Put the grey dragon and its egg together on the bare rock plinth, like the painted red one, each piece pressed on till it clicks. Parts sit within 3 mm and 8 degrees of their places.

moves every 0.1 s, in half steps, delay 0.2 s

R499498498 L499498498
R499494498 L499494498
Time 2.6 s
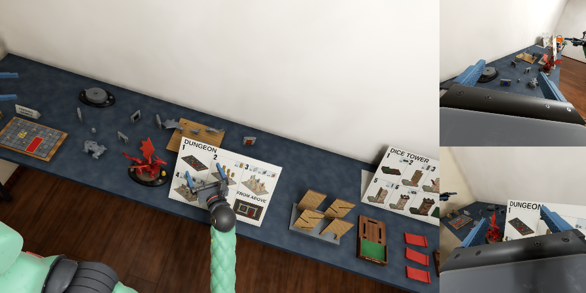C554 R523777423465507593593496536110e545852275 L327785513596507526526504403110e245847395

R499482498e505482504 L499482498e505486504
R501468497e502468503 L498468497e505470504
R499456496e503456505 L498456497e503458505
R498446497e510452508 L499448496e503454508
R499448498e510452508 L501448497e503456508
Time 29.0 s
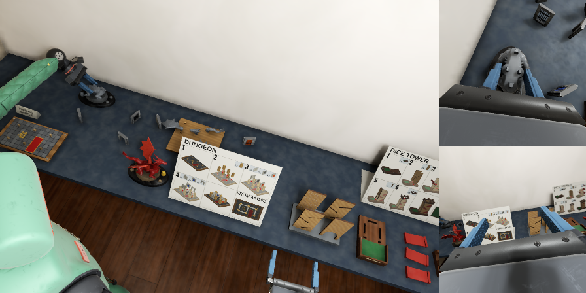C554 R591744333524507597597496476110e524820199 L387832563571569487482500402047e296795456

L501504497
L499492498
L499486498
L499480498
hold
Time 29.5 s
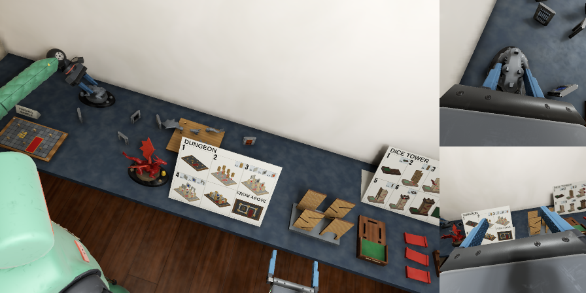C554 R591744334524507597597495476110e524820199 L387832563570570487482500402047e296795456

hold
hold
hold
hold
hold
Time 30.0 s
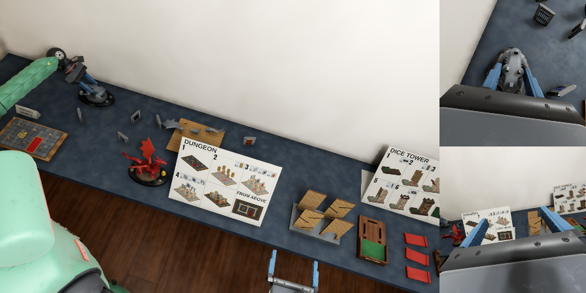C554 R591744333524507597597496476110e523820199 L387831563570570487482500402047e296794456

L499496498
L499502498499500498514
L499502496
L499498496
hold
hold
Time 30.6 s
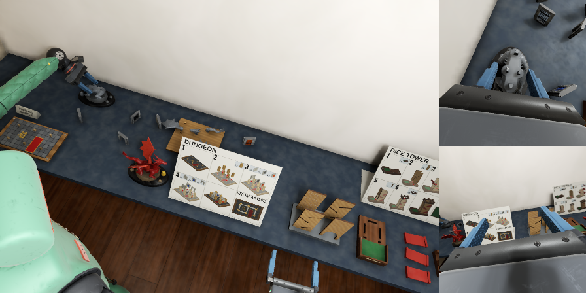C554 R591744333524507597597495476110e523820199 L387832563570570487482499402061e296794456

hold
hold
hold
L487484499
L481470501501500502490
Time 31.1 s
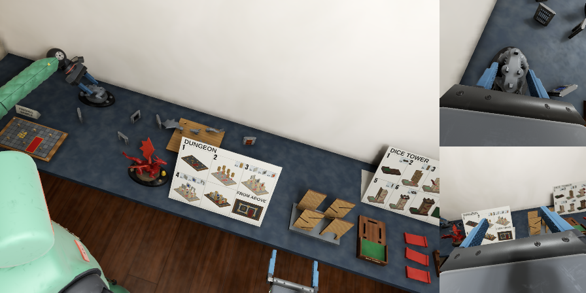C554 R591744333524507597597495476110e523820199 L387832563570570486482499402061e296795456

L507454493503502505500
L545446482503502508500
L576452473501502509500e521492524
L595464470501502509500
L602474468503502508500
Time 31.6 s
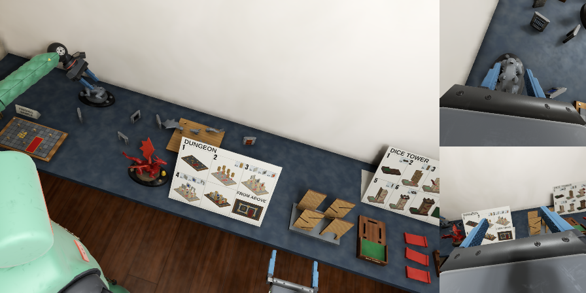C554 R591744333525507597597495476110e523820199 L392823562567573487481500402051e295790457

L603478467502502506500
L603482467502502506500
L604484469502502506500e563524530
L603486470502502506500e569528528
L603488467502502506500e572526529
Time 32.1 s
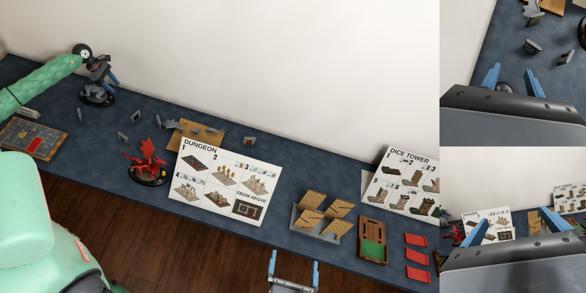C554 R591744333524507597597495476110e524820199 L420818554561578487479500402051e304791465

L603488467502502506500e575524527
L604490469502502506500e581522528
L606490468502502506500e587522526
L604494469502500506500e588524523
L606496468503502505500e592522523
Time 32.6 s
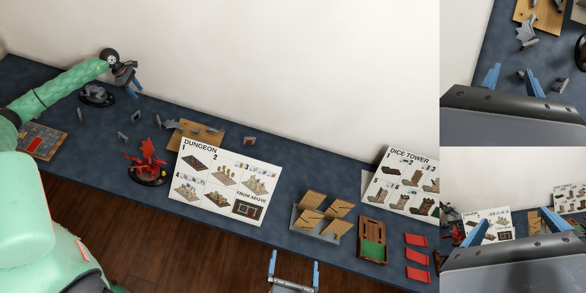C554 R591744333524507597597496476110e523820199 L451815545555582486477499403051e327798473

L603496470503502505500e593518520
L604496469502502506500e599514518
L603500470502502506500e599512516
L603502470502502506500e600512513
L604502469503500508500e605510509
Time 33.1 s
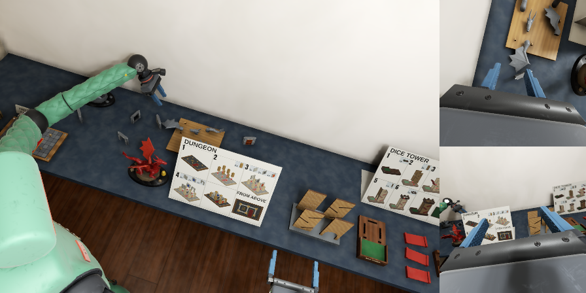C554 R591744333524507597597496476110e523820199 L478816538550585487475499403051e346801478

L601504471504500507500
L604508469503502505500
L600514469502502506500
L601518471503502508500
L593526474503502508500e603500492
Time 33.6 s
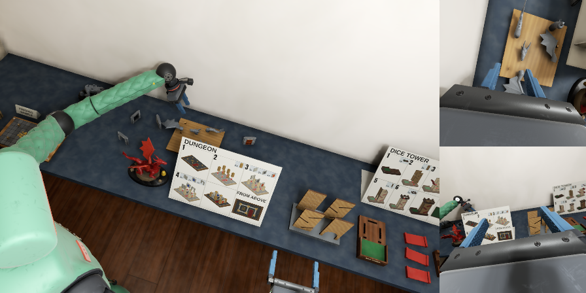C554 R591744333524507597597496476110e523820199 L510819529544589488474500403051e377803480

L584534475503502508500e597504486
L557536484
L529534490502500503500
L508518497
hold
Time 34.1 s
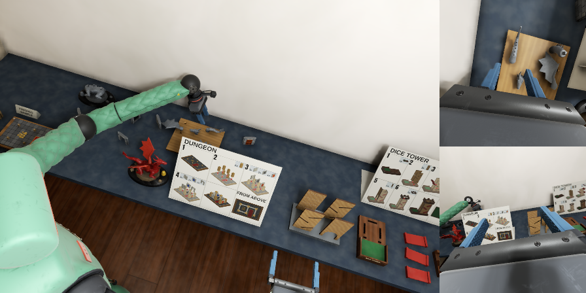C554 R592744333524507597597496476110e523820199 L529828524538592489473500404051e396804478

hold
hold
hold
hold
L497498499
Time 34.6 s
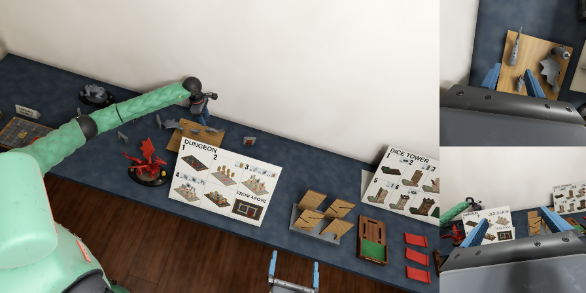C554 R591744333524507597597496476110e523820199 L529829524538592489473500404051e396804478

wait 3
L496498501
L494498502
L494498502
hold
hold
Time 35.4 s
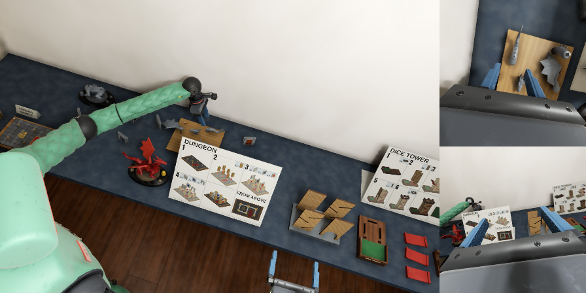C554 R591744333524507597597496476110e523820199 L529829524538592489473500404051e396804478

L500500500
L503514498
L511532495500502500500
L519548492
L523556492501502497500
L516548492
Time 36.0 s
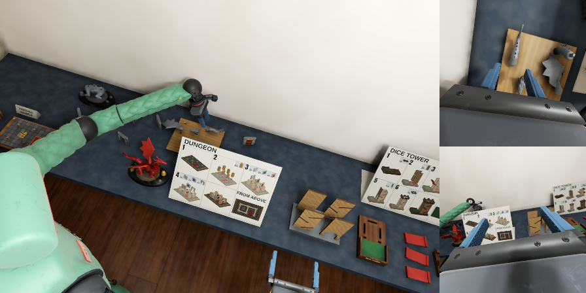C554 R591744333524507597597496476110e523820199 L530833524537592489472500404051e397805477

L509530496
L503512498
L499502498500500500500
hold
hold
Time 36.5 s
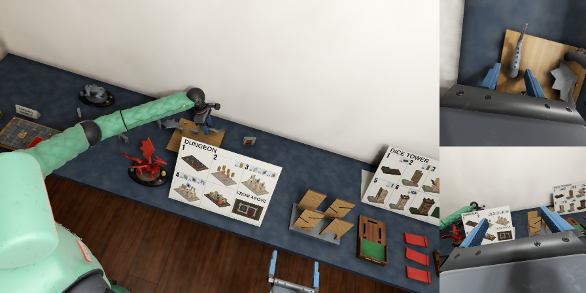C554 R591744333524507597597496476110e523820199 L535844522538592489471500404051e400808474

L499498498500500500460
L499498498500500500460
L497496499500500500460
L496496501500500500470
hold
